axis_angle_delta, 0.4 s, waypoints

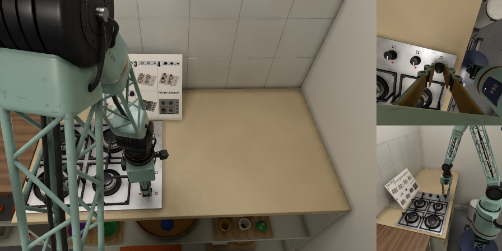R 478 -90 54, 0 0 -100, -99 -11 0, 29. Camera 30 -202 1005, 61 -4 -79, -3 -100 3

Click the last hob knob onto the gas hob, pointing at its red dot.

position: 0.1 0.1 -1.7; rotation: 0.50 0.81 0.30 0.3; gripper: 1.9
